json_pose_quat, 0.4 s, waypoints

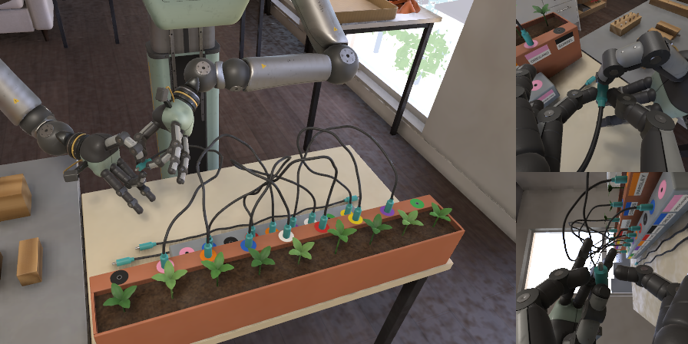R 487 -225 164, 71 71 3, 5 -2 -100, 24, tips 0 -22 129, 23 103 129, 0 20 131, -23 102 129. L 470 -217 168, 58 -67 -47, -77 -64 -4, 7, tips 0 14 144, 23 -79 145, 0 -11 145, -23 -79 145. Base. Camera 1162 -278 711, -70 32 -64, 36 93 7
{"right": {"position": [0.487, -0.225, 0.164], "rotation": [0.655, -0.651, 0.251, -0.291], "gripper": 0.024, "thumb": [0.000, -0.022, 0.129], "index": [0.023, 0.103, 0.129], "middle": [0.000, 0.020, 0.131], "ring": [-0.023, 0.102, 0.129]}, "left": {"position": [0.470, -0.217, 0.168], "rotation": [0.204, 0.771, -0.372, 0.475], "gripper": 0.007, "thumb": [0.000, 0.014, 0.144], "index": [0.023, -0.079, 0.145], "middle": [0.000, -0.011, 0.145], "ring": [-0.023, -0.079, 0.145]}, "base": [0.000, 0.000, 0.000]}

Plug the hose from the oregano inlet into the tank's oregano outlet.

{"right": {"position": [0.482, -0.266, 0.164], "rotation": [0.652, -0.653, 0.256, -0.288], "thumb": [0.000, -0.021, 0.129], "ring": [-0.023, 0.103, 0.129]}, "left": {"position": [0.467, -0.213, 0.168], "gripper": 0.000, "thumb": [0.000, -0.013, 0.129], "middle": [0.000, 0.029, 0.118]}}
